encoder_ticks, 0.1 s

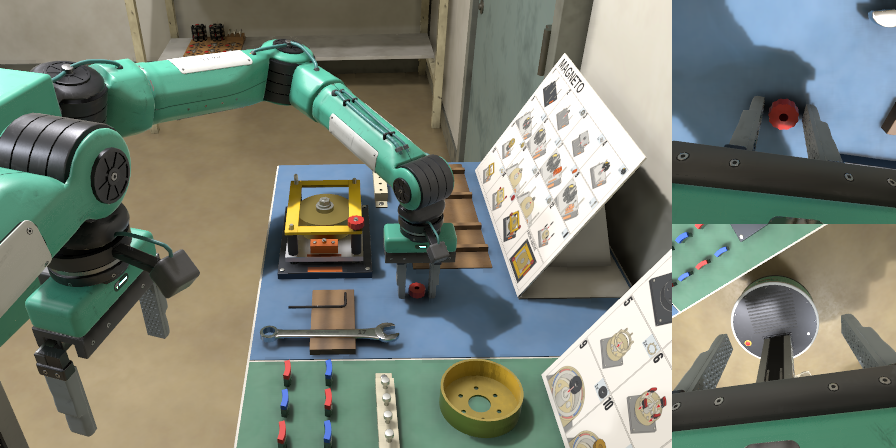R joints 109 40 -81 126 -66 99 -92, 403 -130 284, 0 0 -100, 0 -100 0, 110. L joints 73 63 -86 100 81 -81 -35, 568 392 -2, 0 0 -100, -95 -31 0, 39. Torso joints 583. Base. Camera 730 -471 731, -27 78 -57, 95 31 -2
3283,2508,1130,3477,1298,3170,1003,110,2883,2763,1072,3181,2966,1132,1654,39,583,0,0,2048

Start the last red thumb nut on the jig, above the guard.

3283,2508,1130,3477,1299,3170,1003,110,2883,2763,1072,3180,2968,1131,1653,1,582,0,0,2048
